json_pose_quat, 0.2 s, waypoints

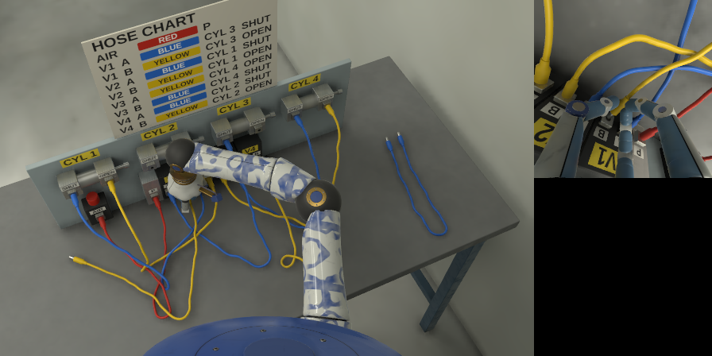R 644 78 64, 19 1 -98, -12 99 -2, 7, tips 0 -15 145, 7 8 144, -4 8 142. Base. Camera -221 230 1387, 52 -23 -82, -42 -91 -1
{"arm": {"position": [0.644, 0.078, 0.064], "rotation": [0.093, -0.061, 0.994, -0.002], "gripper": 0.007, "thumb": [0.000, -0.015, 0.145], "index": [0.007, 0.008, 0.144], "middle": [-0.004, 0.008, 0.142]}, "base": [0.000, 0.000, 0.000]}

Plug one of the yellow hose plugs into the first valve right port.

{"arm": {"position": [0.647, 0.078, 0.063], "rotation": [0.094, -0.061, 0.994, -0.003], "gripper": 0.000, "thumb": [0.000, 0.002, 0.136], "index": [-0.006, -0.005, 0.134], "middle": [0.005, -0.003, 0.134]}}
